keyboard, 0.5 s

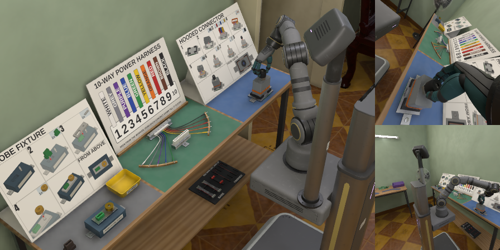R 287 1256 1845, 0 100 0, -88 0 -48, 29, tips 13 18 105, 18 60 106, 3 60 105. Base. Camera 1372, -1 64 77, 100 2 0

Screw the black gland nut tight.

> a1 e41 x18 thumb 3 24 -9 index -1 -14 -5 middle 0 -6 -2
